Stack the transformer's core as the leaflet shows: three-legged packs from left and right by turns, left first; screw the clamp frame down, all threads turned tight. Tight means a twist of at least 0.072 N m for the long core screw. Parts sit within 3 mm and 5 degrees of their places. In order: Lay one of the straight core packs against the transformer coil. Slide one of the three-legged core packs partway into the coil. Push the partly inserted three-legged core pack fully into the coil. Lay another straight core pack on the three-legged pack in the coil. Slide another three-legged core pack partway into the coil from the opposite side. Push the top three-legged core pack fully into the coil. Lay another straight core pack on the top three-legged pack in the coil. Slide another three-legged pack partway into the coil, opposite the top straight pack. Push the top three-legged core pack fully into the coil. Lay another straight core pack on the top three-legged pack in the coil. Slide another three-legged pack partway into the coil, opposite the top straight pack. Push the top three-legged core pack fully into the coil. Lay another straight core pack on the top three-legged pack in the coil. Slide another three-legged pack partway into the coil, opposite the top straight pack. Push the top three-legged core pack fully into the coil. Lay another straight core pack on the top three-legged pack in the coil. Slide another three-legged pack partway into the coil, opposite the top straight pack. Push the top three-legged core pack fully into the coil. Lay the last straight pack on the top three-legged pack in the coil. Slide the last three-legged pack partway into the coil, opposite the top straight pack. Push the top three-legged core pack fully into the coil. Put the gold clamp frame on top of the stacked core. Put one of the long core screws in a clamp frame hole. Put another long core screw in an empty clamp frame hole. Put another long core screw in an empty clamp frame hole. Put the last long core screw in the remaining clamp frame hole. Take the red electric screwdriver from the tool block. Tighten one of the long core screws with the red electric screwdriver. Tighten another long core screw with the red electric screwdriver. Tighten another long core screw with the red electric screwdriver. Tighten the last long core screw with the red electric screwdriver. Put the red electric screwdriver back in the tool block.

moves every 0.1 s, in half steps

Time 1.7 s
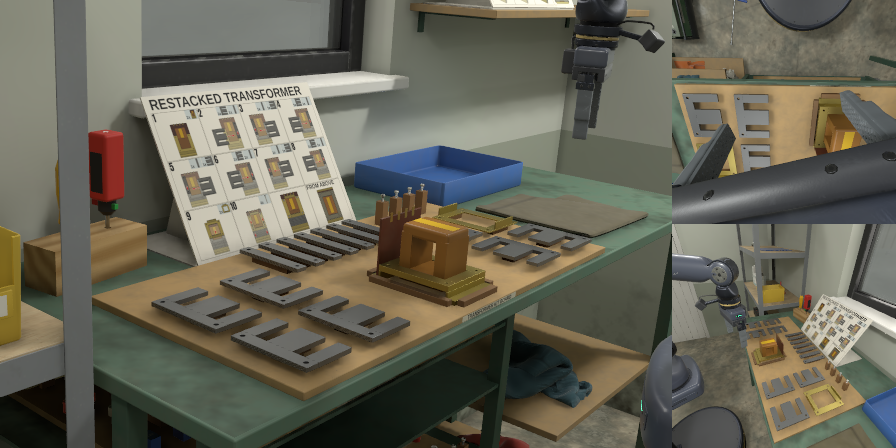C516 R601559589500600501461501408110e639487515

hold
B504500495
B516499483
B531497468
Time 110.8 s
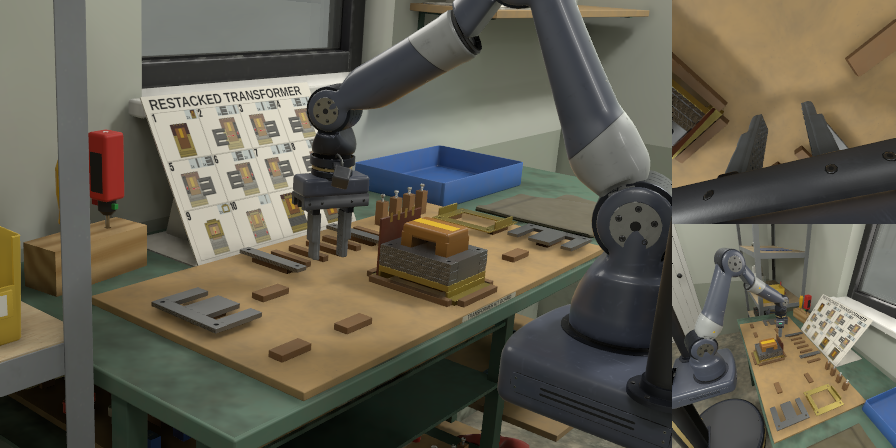C516 R503613583500600500411500453038e565501558

R465506517501466502500
R467506517500464500500
R467504517500464500500
R467504517498466501500
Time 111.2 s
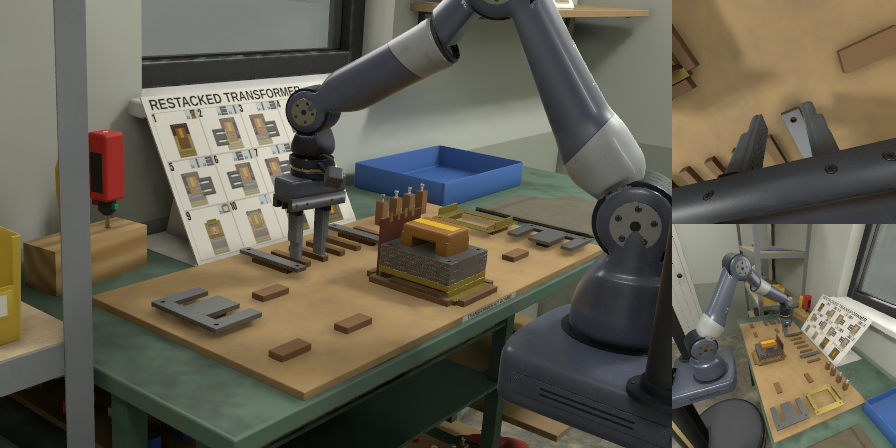C516 R495614587500600500427500431038e559505560

R473504515498470501500
R486502509501482502500
hold
hold
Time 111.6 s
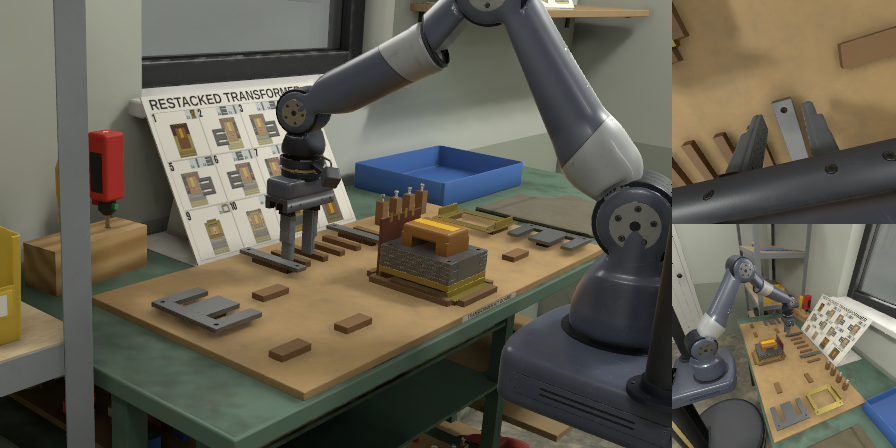C516 R492615589500600500436500423038e556507562

hold
R503508500
R503518500
R503524500
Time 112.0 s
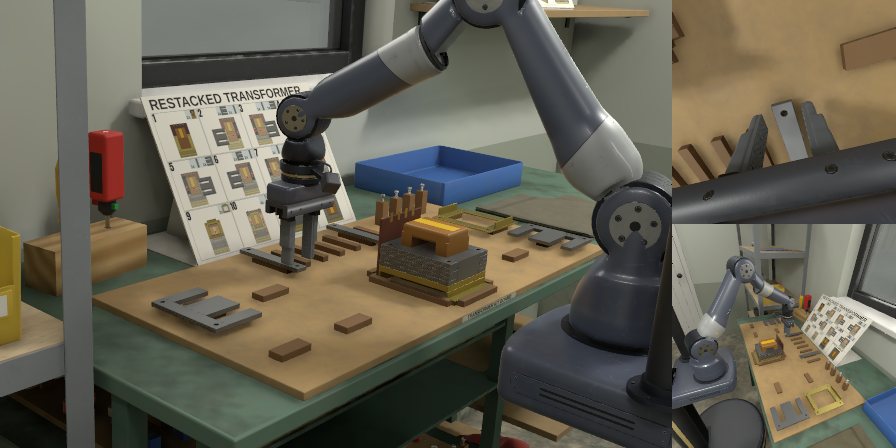C516 R492617589500600500435500424038e555508562

R503522500
R503514500
R503506500
hold
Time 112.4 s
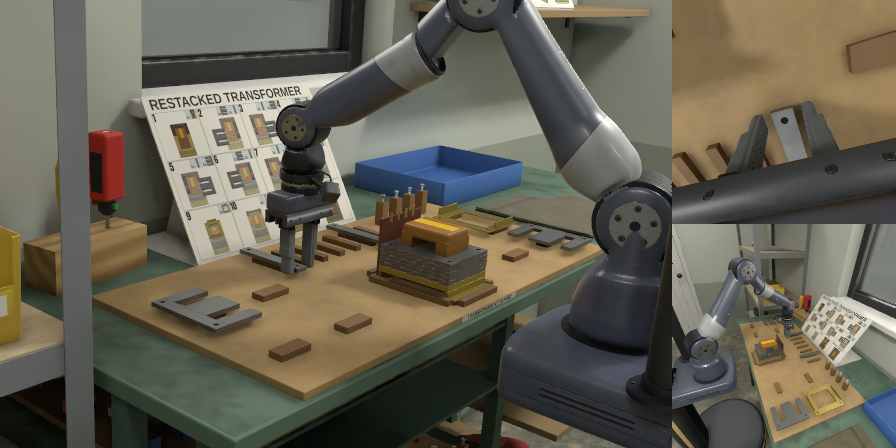C516 R492620589500600500435500424038e554509563

hold
R502500499500500500462
hold
hold
hold
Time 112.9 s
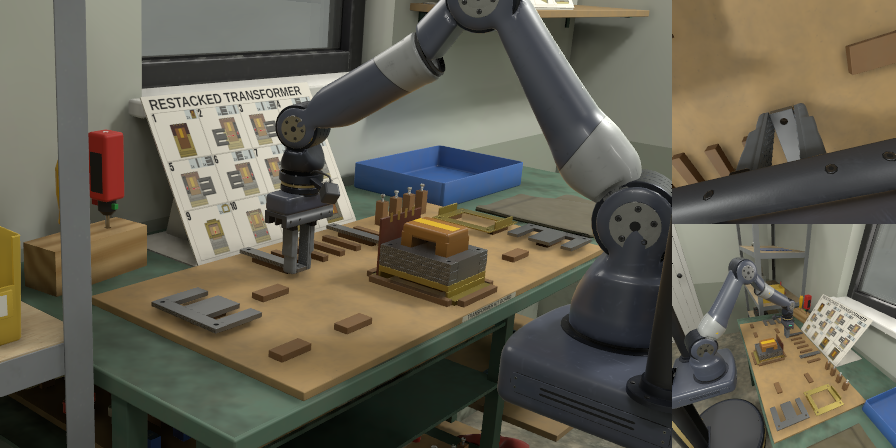C516 R492621589500600500435500424022e553509563

hold
hold
R503496500
R503486500
R501474502
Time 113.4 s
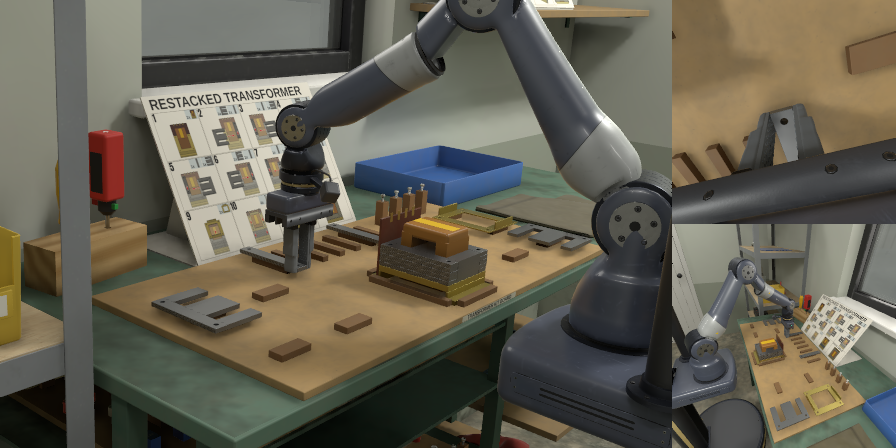C516 R492620589500600500435500424021e554509563

R501472502
R503474500
R503484500
hold
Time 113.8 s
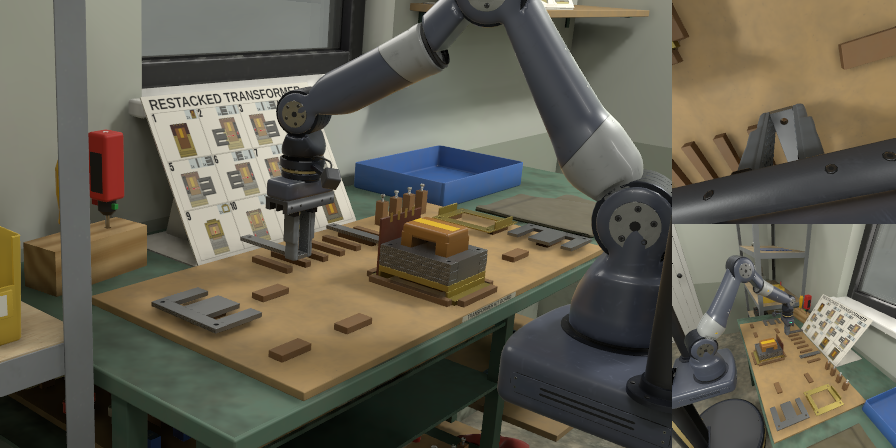C516 R492615589500600500435500424021e556507562

hold
R527492485
R555484469
R577478458
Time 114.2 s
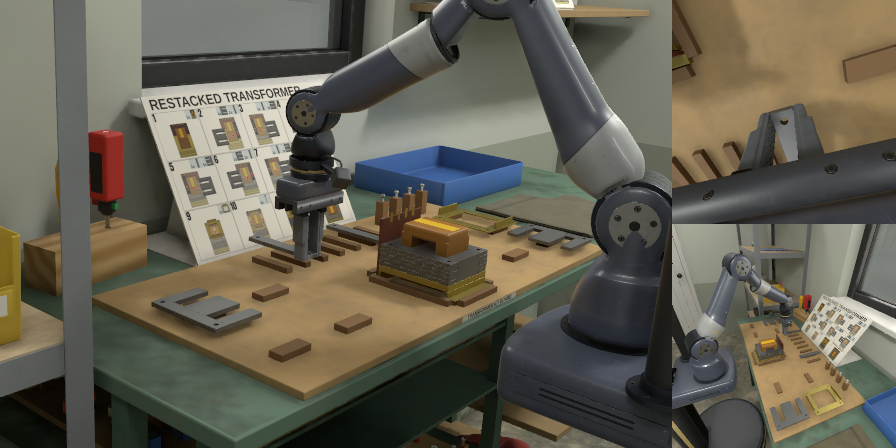C516 R498614585500600500435500424021e560504560

R588478455
R591478452
R592476451500498500500
R592476451
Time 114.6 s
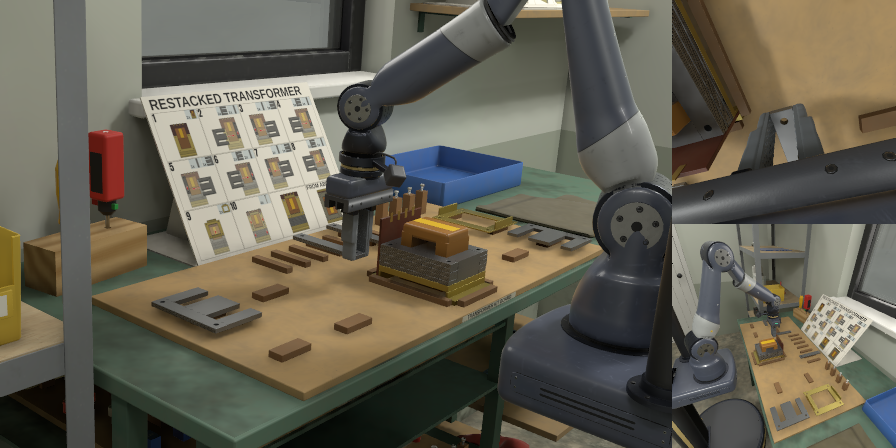C516 R517609575500600501436500423021e576494552

R592476451
R592478451
R592478457499498498500
R592480472
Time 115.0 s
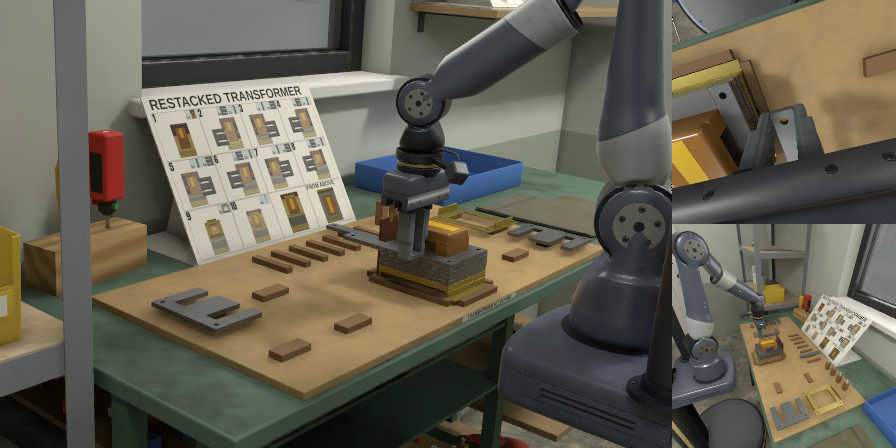C516 R537604564500600500437500423021e596488544

R587484495
R558498519500502500500
R525512536500504500500
R506512529
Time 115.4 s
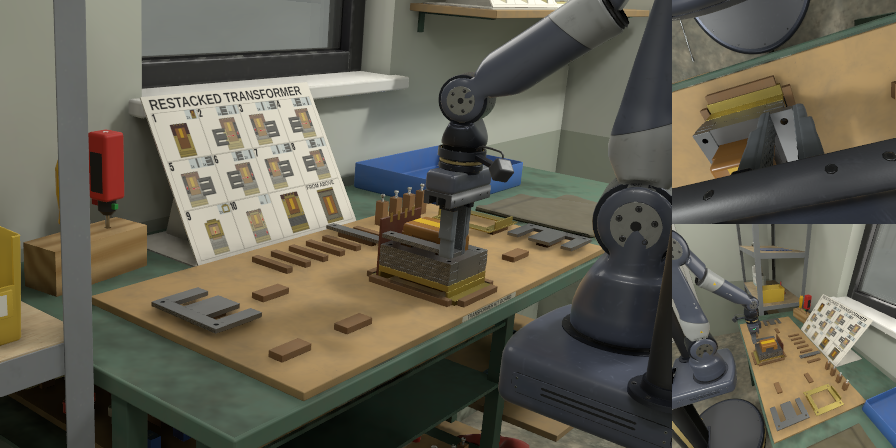C516 R550604566499600500436499423021e606487541

hold
hold
hold
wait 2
R498498501
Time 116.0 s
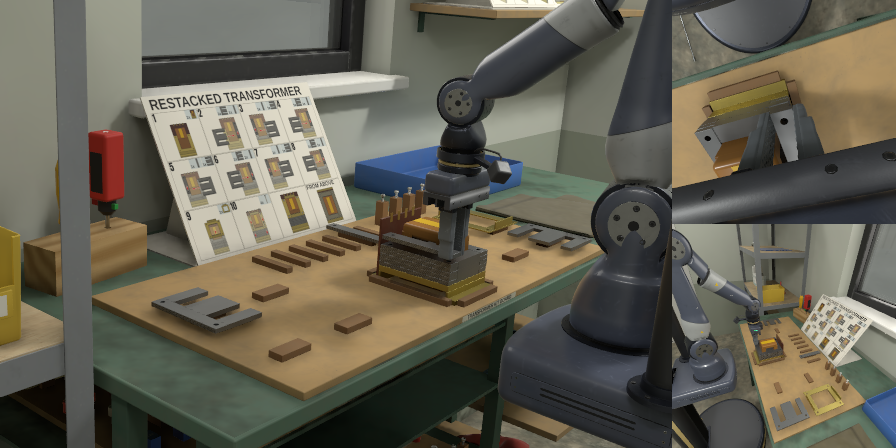C516 R550605568500600500436500424021e605487542

hold
hold
hold
R500506506
R499512511
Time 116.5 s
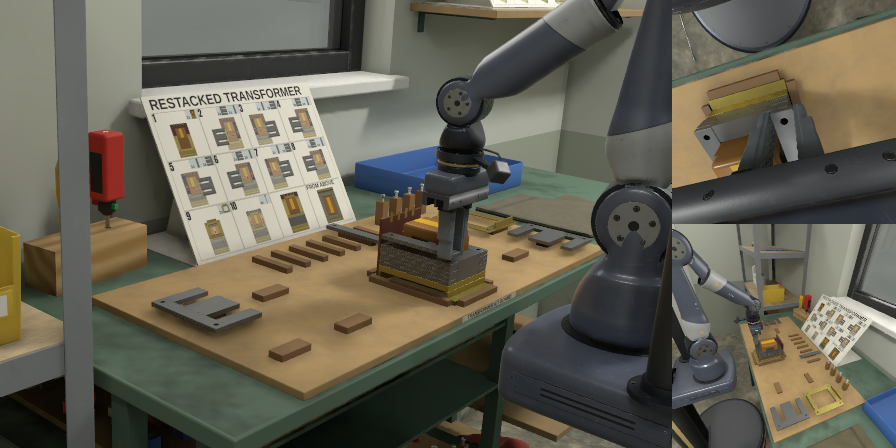C516 R550605568500600500436500424021e604487542

R501510510
R501506504
R500502503
R500502503
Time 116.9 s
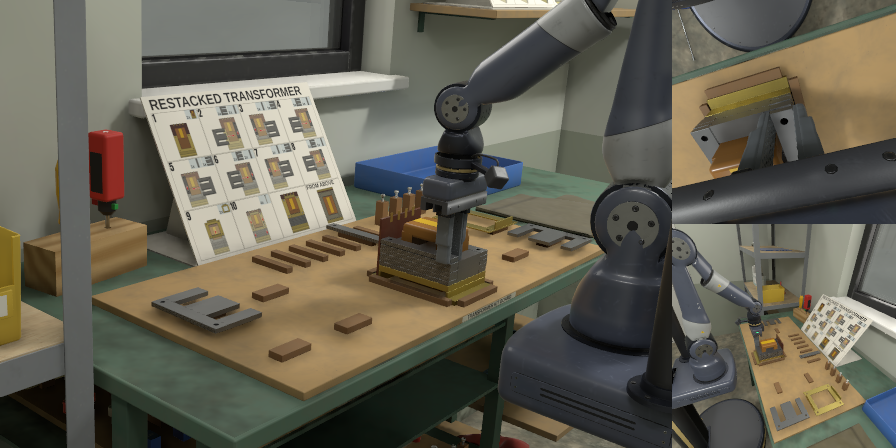C516 R549607569500600500436500424021e602488544

hold
R500500503500500500510
R500500503500500500509
hold
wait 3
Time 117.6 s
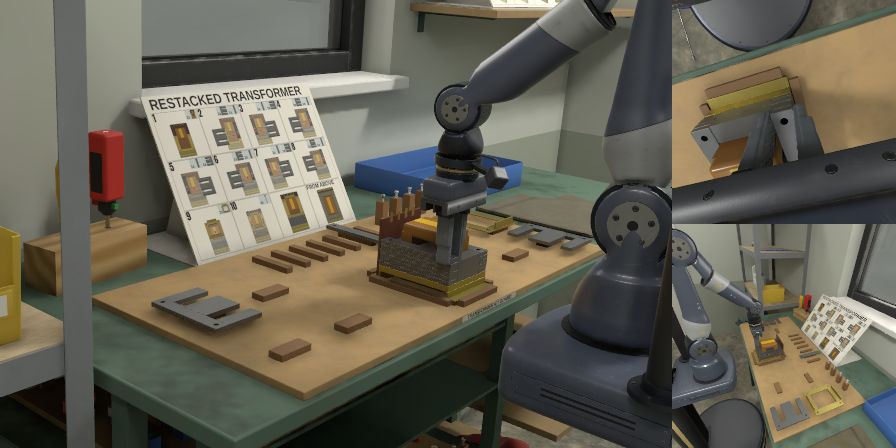C516 R549607570500600500436500423023e602488544

hold
hold
hold
hold
R512478498500494500500
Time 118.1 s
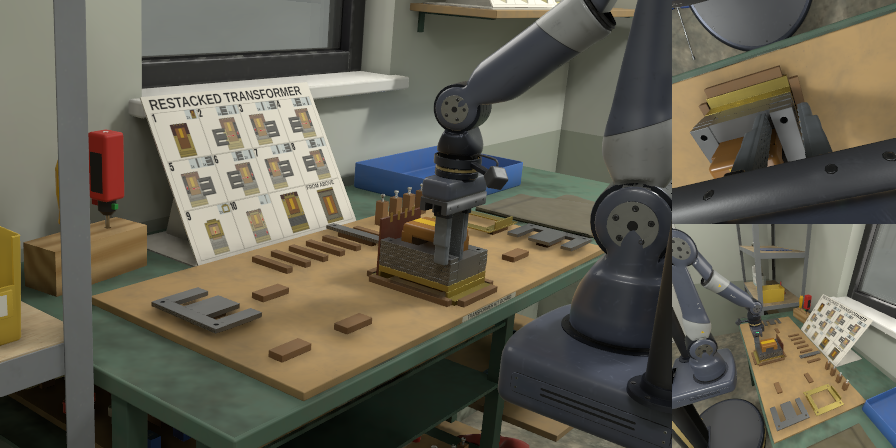C516 R550607570500600500436500423030e602488544

R526456499500488500500
R547454510500478500500
R563464525500468500500
R567486545500464500500
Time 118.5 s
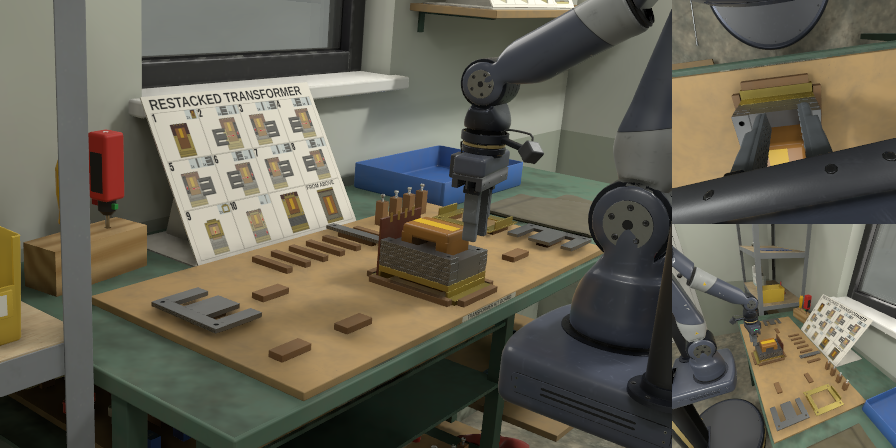C516 R561598573499600500452500412030e615488536

R564506561500464500525
R559516570500464500500
R558520574502462499500
R555522577502462499500
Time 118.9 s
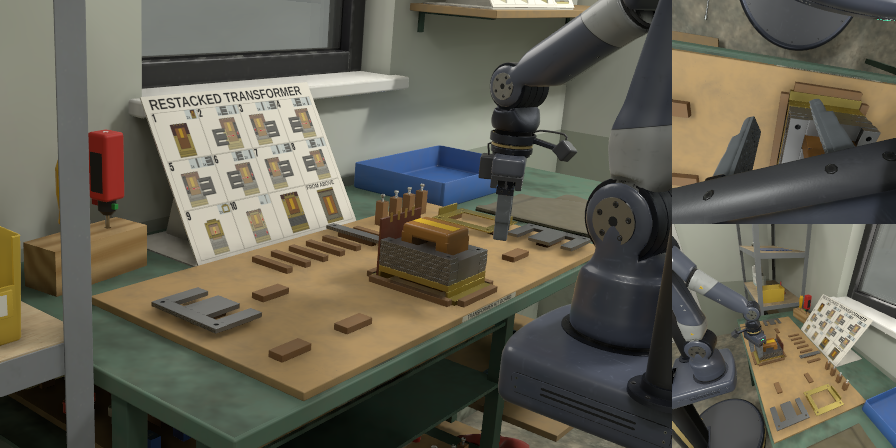C516 R574601589499600500479499402055e612487536

R552520580502462499500
R548518582502462499500
R547518583502462499500
R546520582502462499500
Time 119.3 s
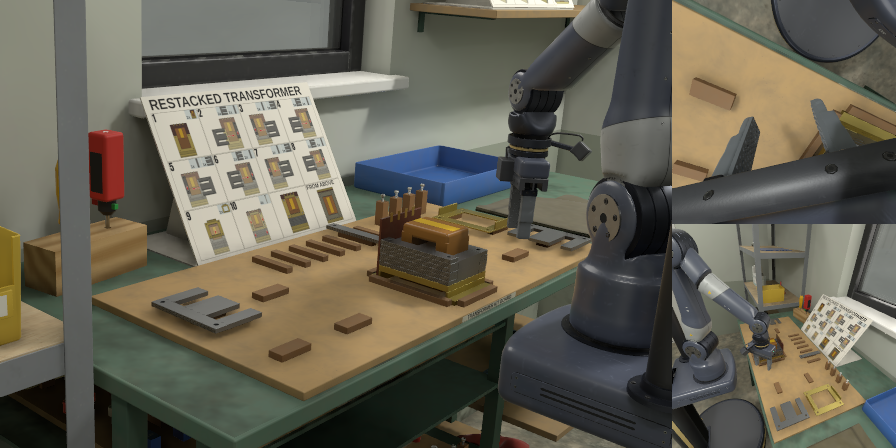C516 R585605606499600499507499400055e606488548

R544520580502464499500
R544518580502464499500
R543518582503462500500
R542518580503462500500
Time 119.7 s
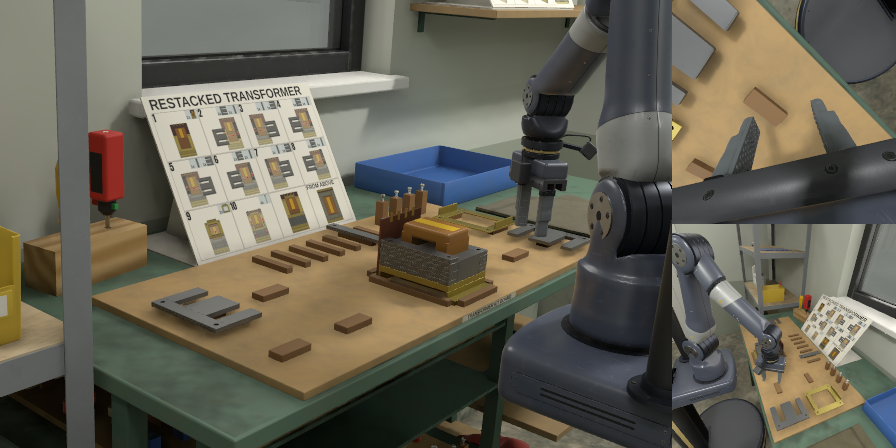C516 R594609624499600500535500406055e604490563

R540518579502462499500
R540516579502462499500
R540514579502462499500
R540512579500462500500
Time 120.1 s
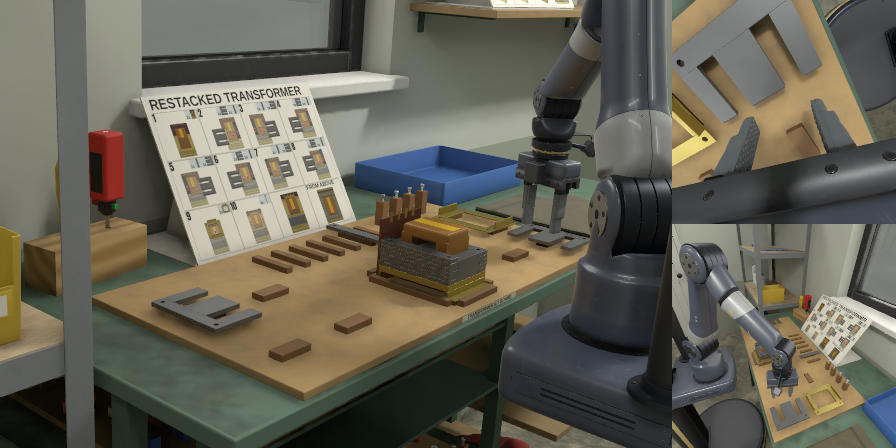C516 R603612641500600500561500421055e606495577

R539512577500464500500
R534512565503470500500
R526508549503476500500
R515504527502486499500
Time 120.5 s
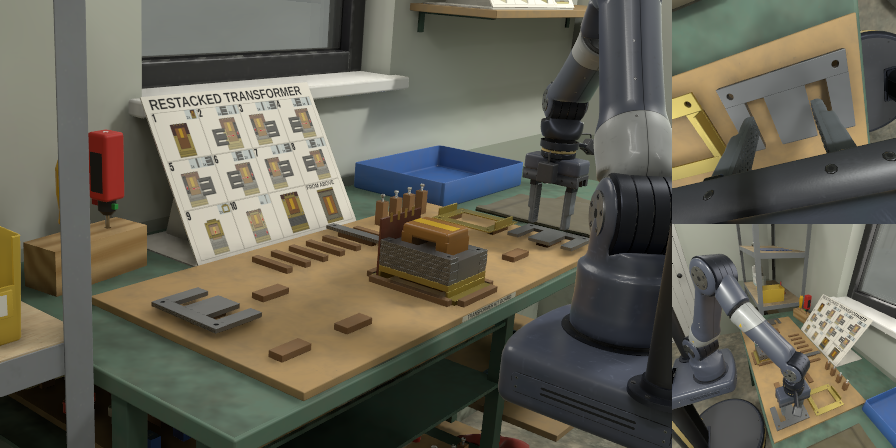C516 R610614654500600500576500435055e609501589

hold
R500500500
hold
R502500499
R507506496
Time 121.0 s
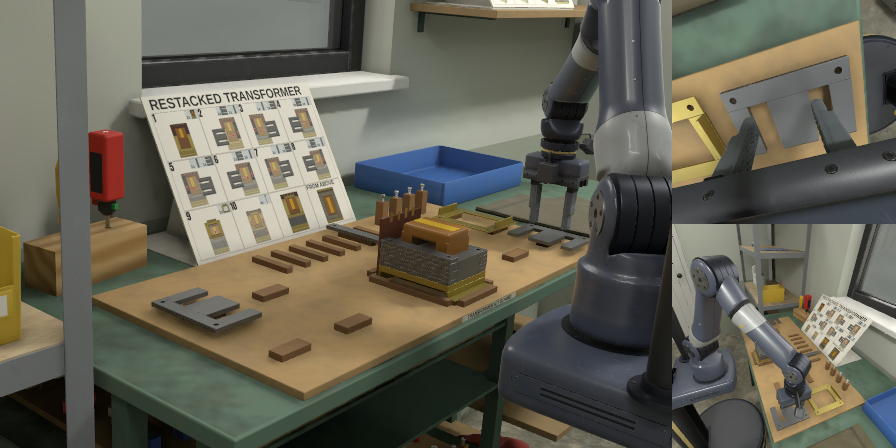C516 R610615654500600500577500436055e609502589

R512514495
R507522496
R502524499
R500518497
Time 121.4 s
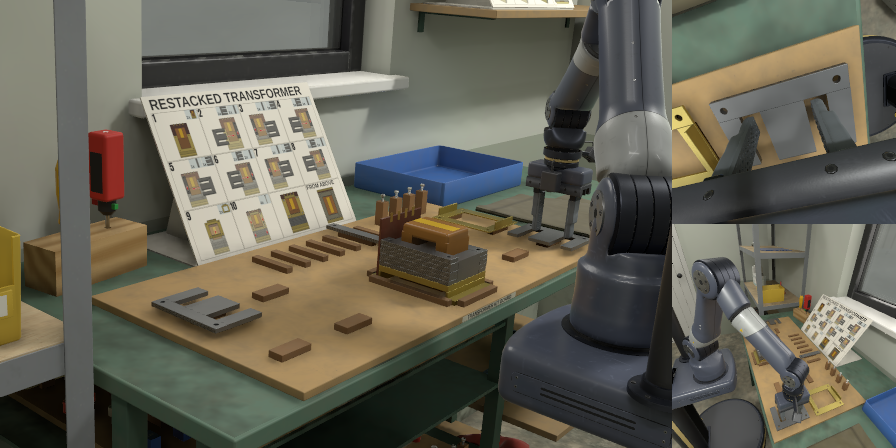C516 R612619654500600500576500436055e610503592

R500508497
R500502500
R500500500
R500498500500500500460
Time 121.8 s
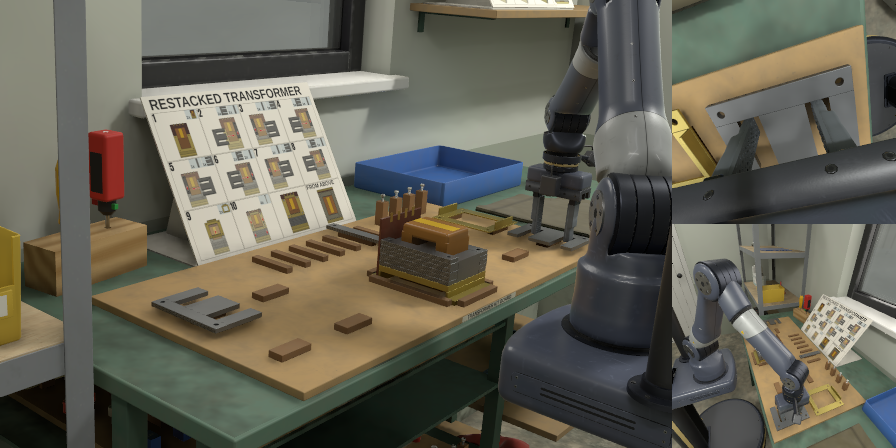C516 R612620654500600500576500436055e610504592

R499498498500500500460
R499500498500500500460
R502500499501500502460
R502500499501500502490
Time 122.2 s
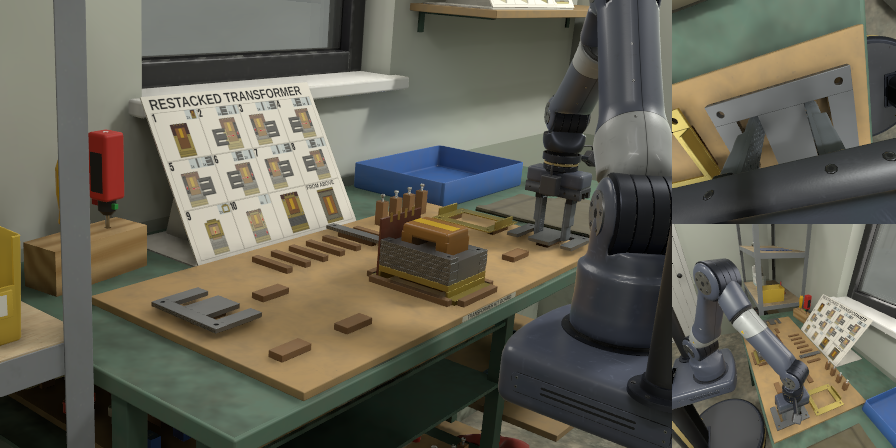C516 R612620654500600500576500436044e610503592

R502500499500500500490
R500492500500500500490
R500482500
R500472500
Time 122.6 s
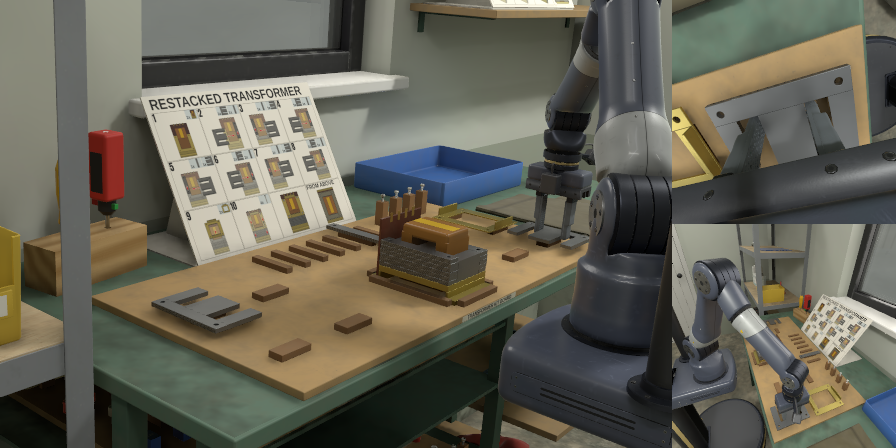C516 R612619654500600500576500435044e610503591

R500472497
R500478497
R500488500
hold
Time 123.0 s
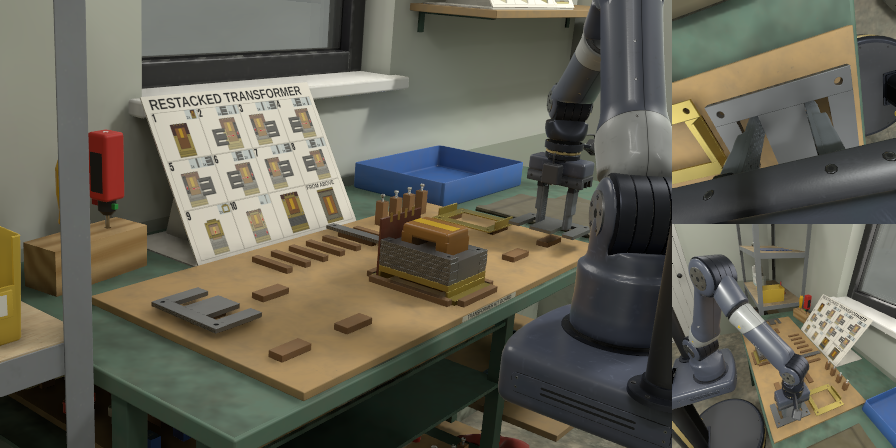C516 R612615654500600500576500435044e610501589

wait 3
R500496497
hold
R500498497
R500498497
hold
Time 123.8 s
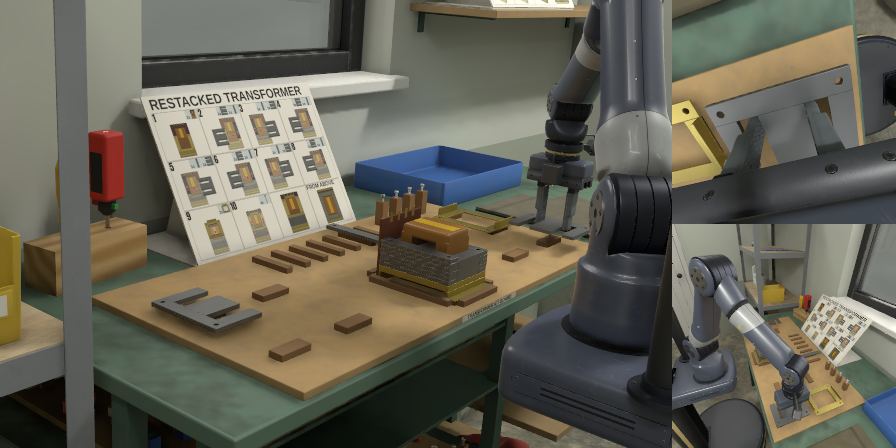C516 R612615653500600500576500435044e610501589

hold
R482484479
R460470458
R442462441
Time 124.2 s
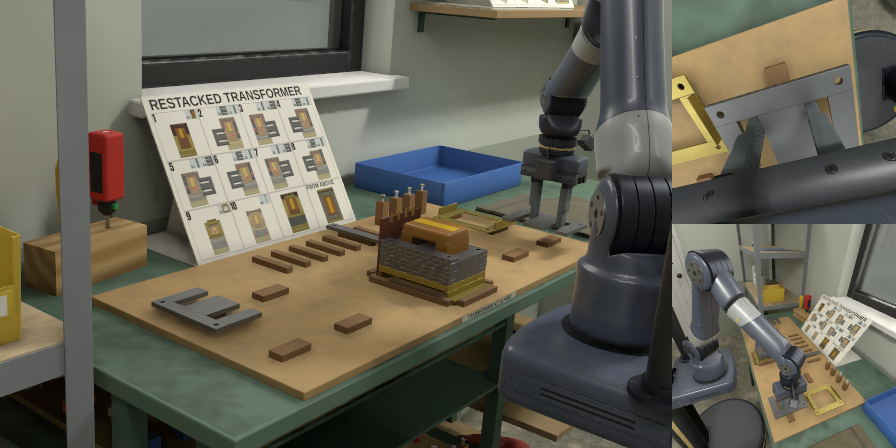C516 R606611648500600501576501435044e608499584

R435464432
R428468427
R425474424
R428480424497498500500
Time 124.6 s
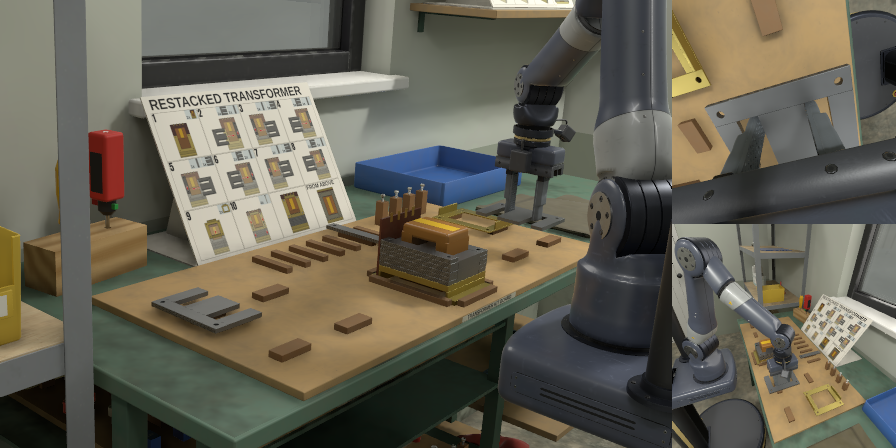C516 R590605632500600501577500436044e603492570

R429482422
R429484422
R430488420
R431498422
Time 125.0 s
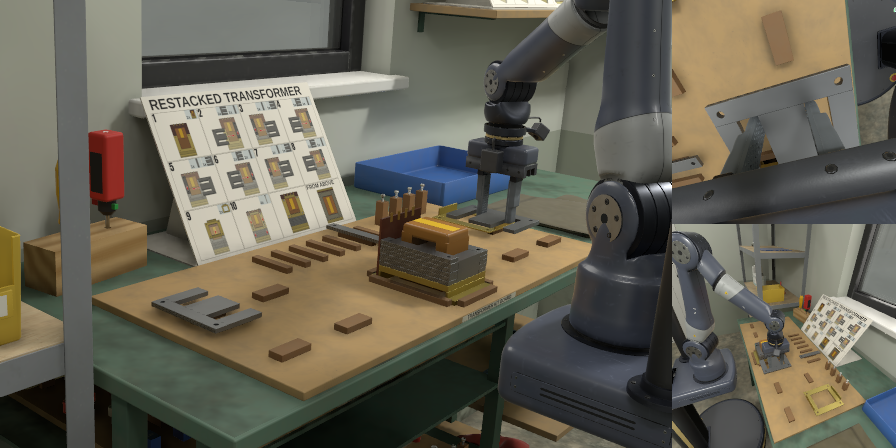C516 R574603615501600500577500436044e601489557

R434506428
R441514445
R453516469498502501500
R473510486
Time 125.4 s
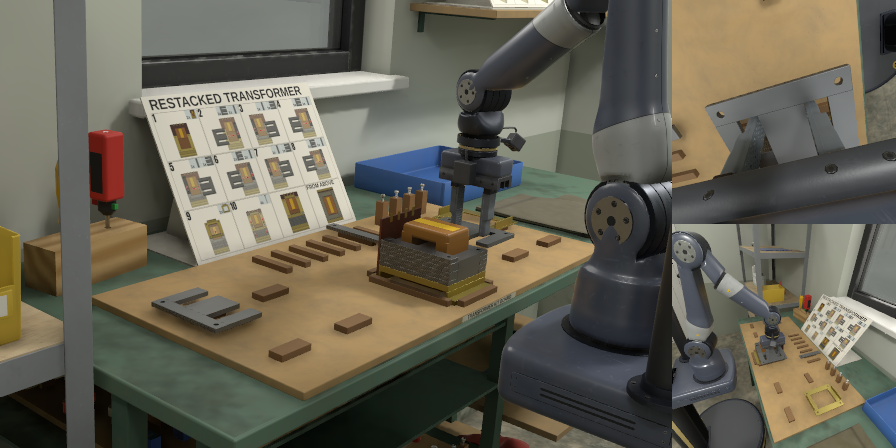C516 R562606605500600500576500436044e598489555

hold
hold
R501498502
hold
hold
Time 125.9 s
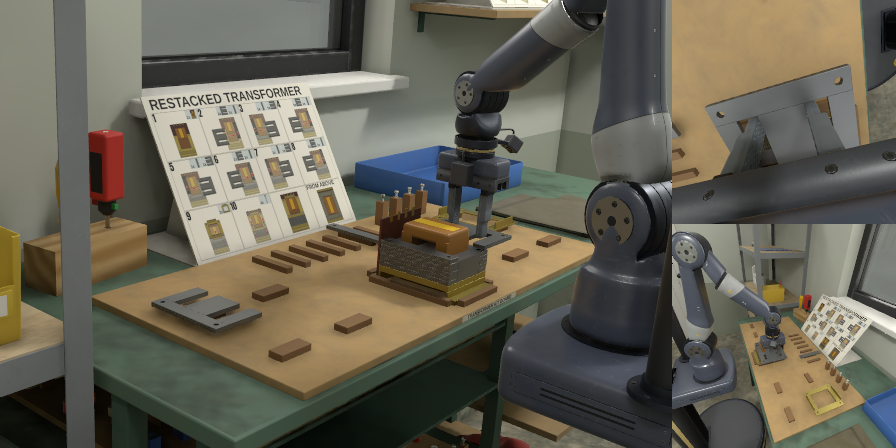C516 R562606605500600500576500436044e598489555

R501498502
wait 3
R498498501
R494498500
R492498494
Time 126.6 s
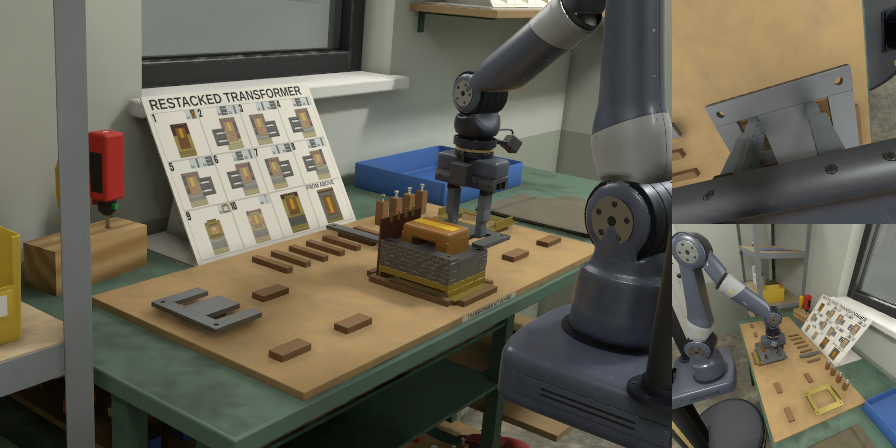C516 R561606605500600500576500436044e597489556

R490498488
R483498480
R479498476
R478498474
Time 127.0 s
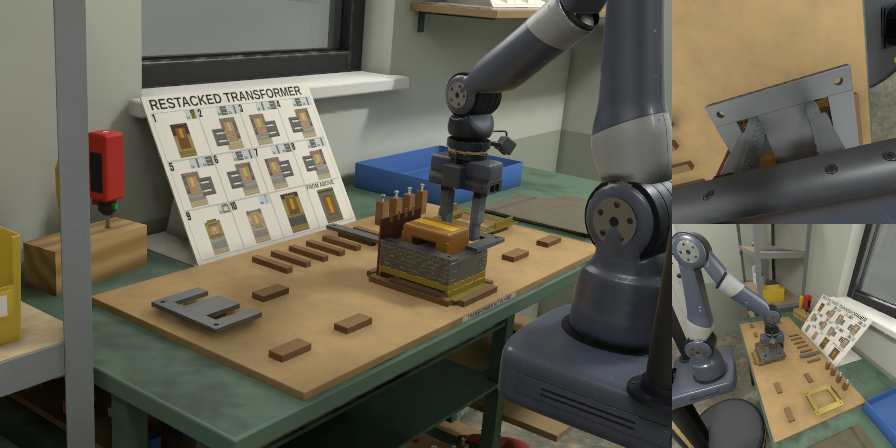C516 R558607601500600500577500436044e597489554

R479498476
R485498482
R490500488
R495500494
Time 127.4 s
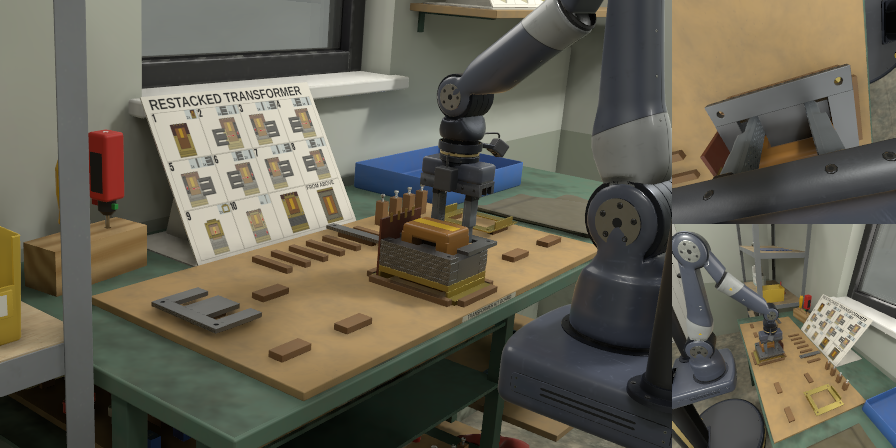C516 R554607596500600500576500436044e596489553

R497500497
hold
hold
hold
R501502502500500500510
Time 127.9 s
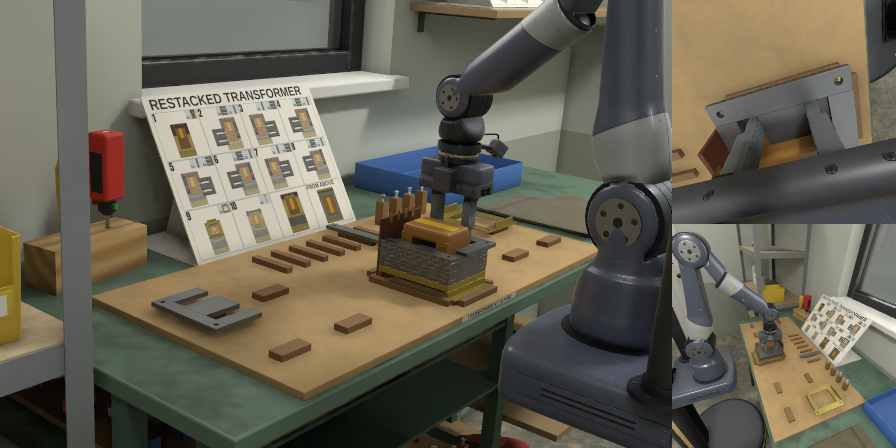C516 R554607596500600500576500436044e596489553

hold
hold
R502500499
R502492499
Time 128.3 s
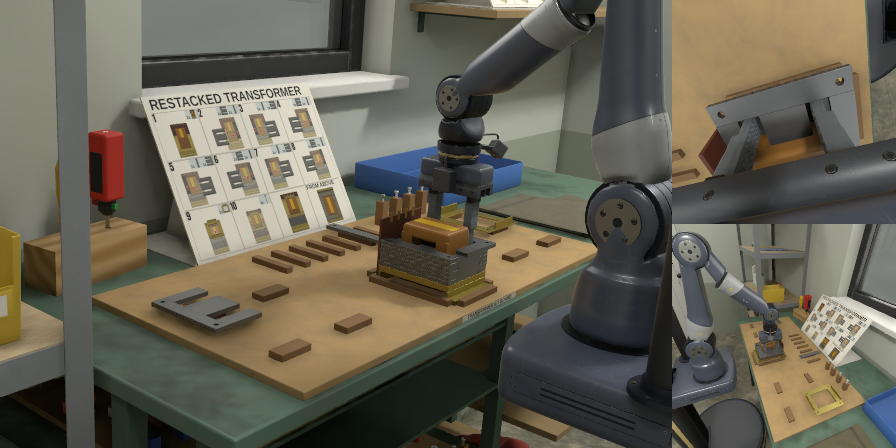C516 R554607596500600500576500435054e596489553

R502476499
R508472509
R521480524
R532492538
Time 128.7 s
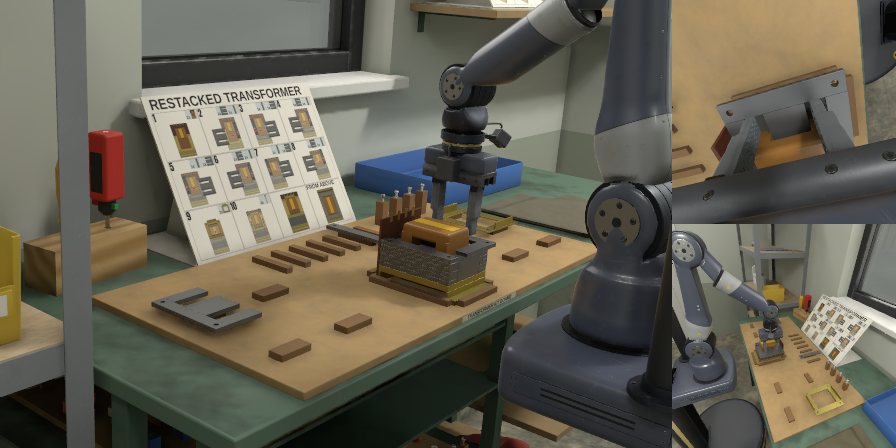C516 R556603598500600500576500436054e599488551

R539500546
R531518537
R515542518
R505558503
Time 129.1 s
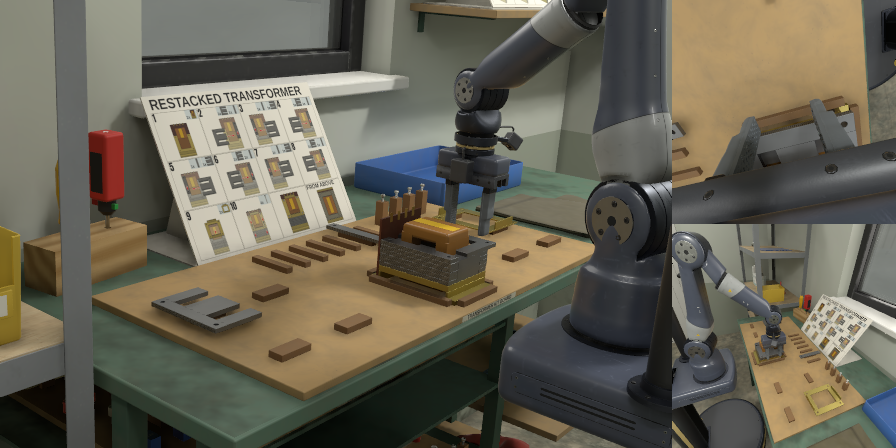C516 R562607606500600500576500436054e597489556

R502562499
R496548495
R491522489
R489504483
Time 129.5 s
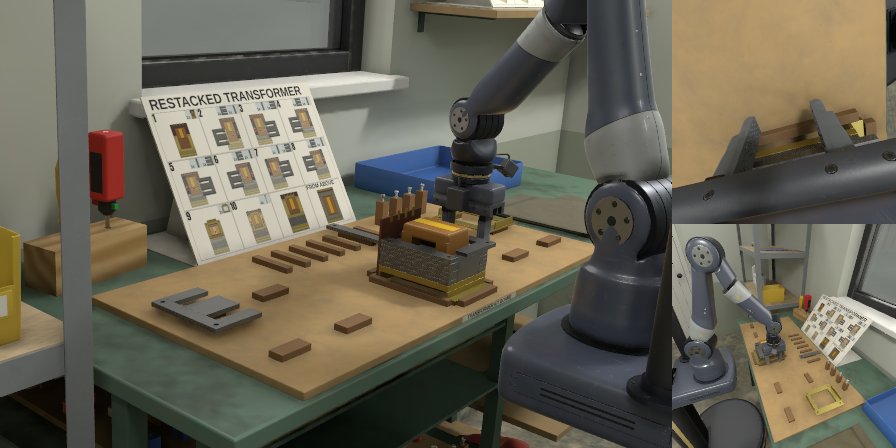C516 R561617605500600500576500436054e592492563

R485498479497500503500
R485498479495500504500
R487498485497500503500
R490498488
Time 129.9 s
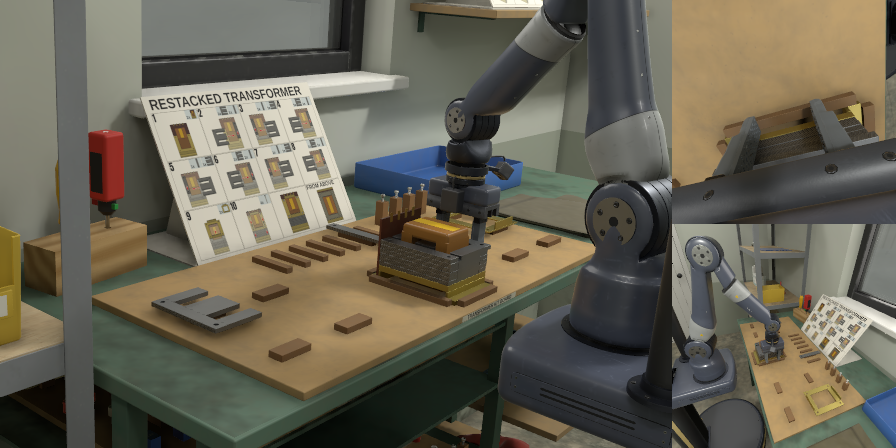C516 R558617601498600498576500436054e591491561

R492500491
R498500494
hold
hold
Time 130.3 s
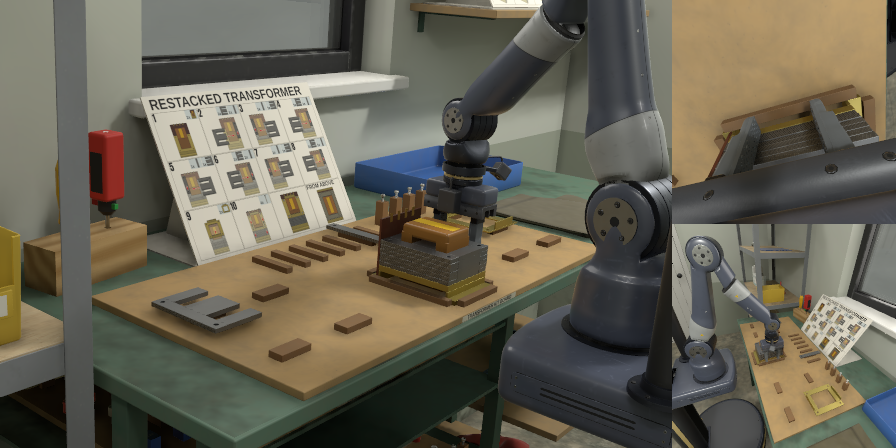C516 R557617600498600498576500436054e591491561

R509488511502506499500
R518476524505512496500
R516472531503522497500
R506474532502532499500
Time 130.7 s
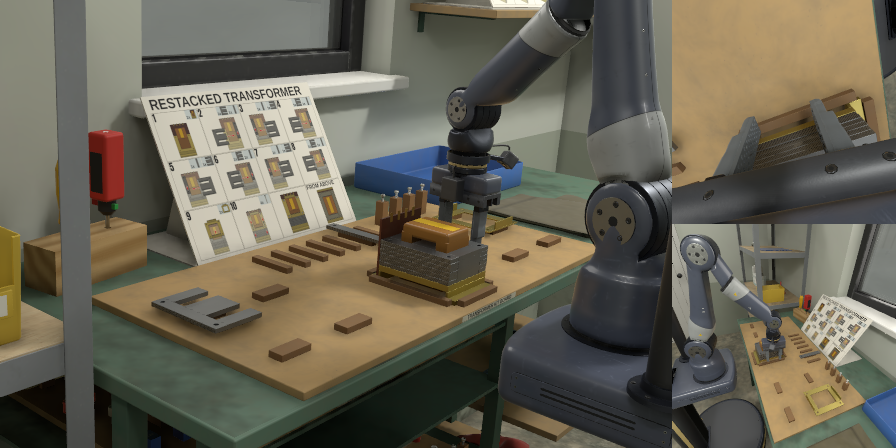C516 R559612605500600500567500426054e593491560

R496482532500536500500
R489488533500536500484
R483492535500536500500
R478494539500536500500
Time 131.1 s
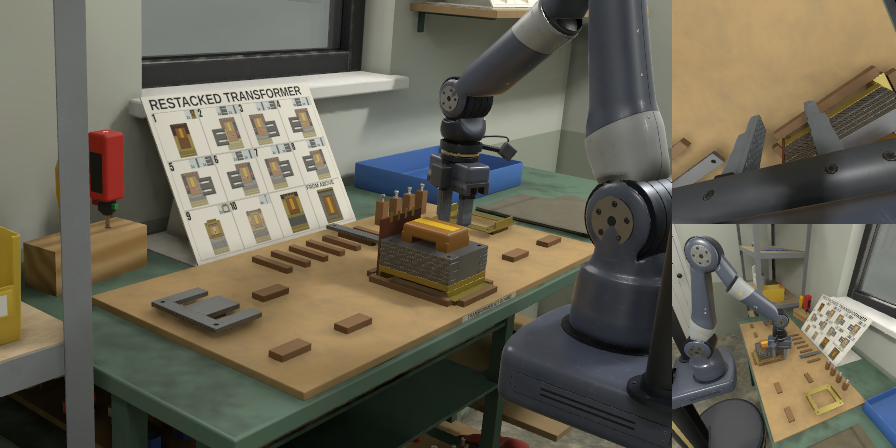C516 R556609612499600500544500410038e592492562

R472496542500538500500
R468498543500538500500
R464498538500536500500
R462498532500534500500
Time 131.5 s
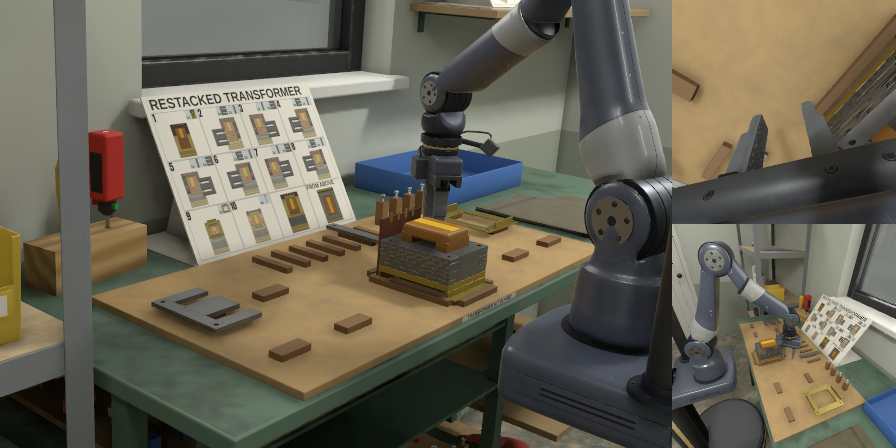C516 R549609621500600500517500402038e587495569

R461498522500536500500
R459500514500536500500
R461502504500536500500
R462502498500536500500
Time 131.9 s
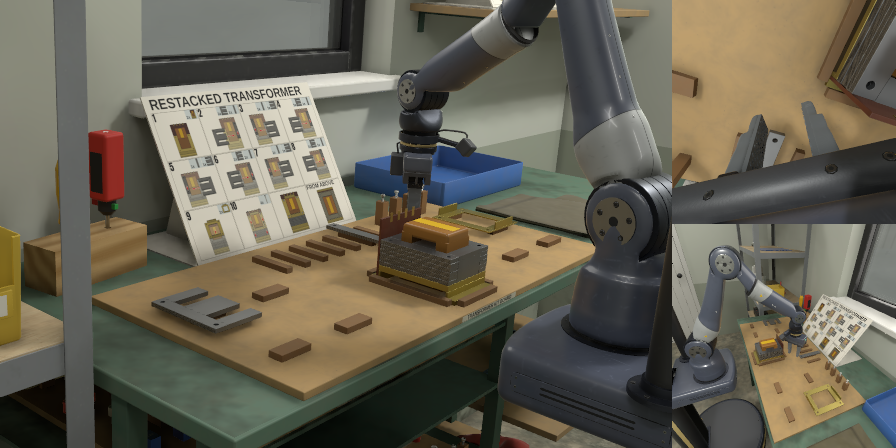C516 R540609624500600500489500401038e582497573

R465504498500536500500
R467506502500536500500
R472508508500536500500
R477508517500536500500
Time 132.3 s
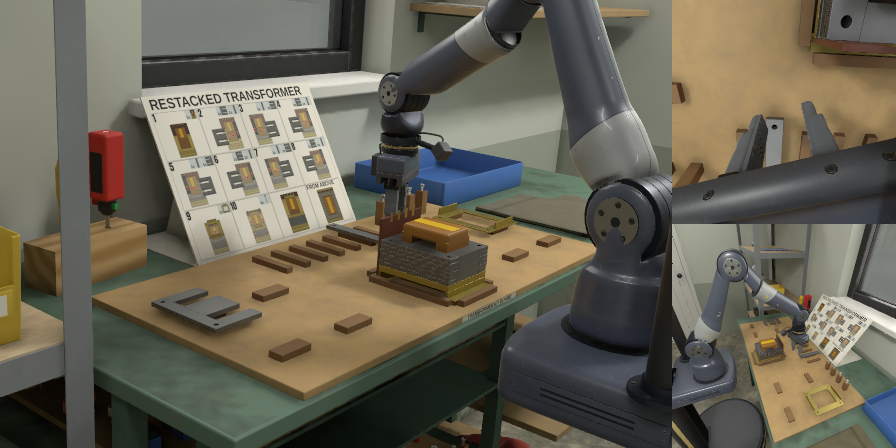C516 R533611625500600500462500408038e578500575

R484512521500536500500
R487512524501536502500
R487512524501534502500
R487512522500530500500
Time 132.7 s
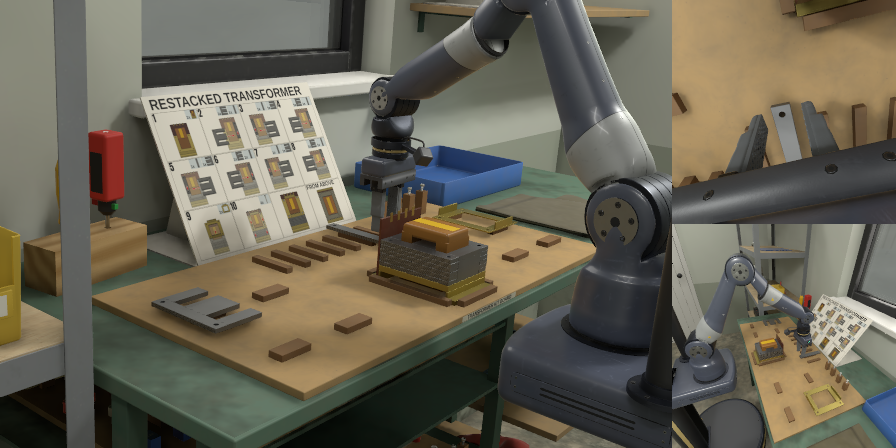C516 R529614630500600500439500421038e574503579

R492508512500518500500
hold
hold
hold
hold
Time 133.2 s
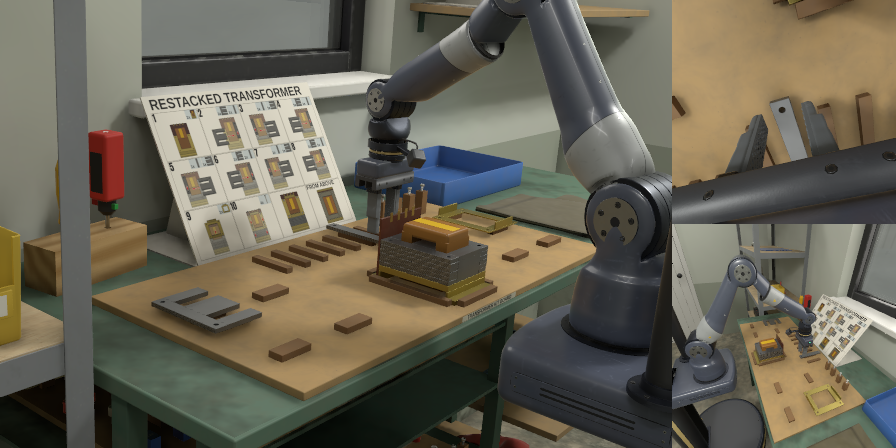C516 R528614631500600500435500424038e573505580

hold
R503496497
hold
hold
hold
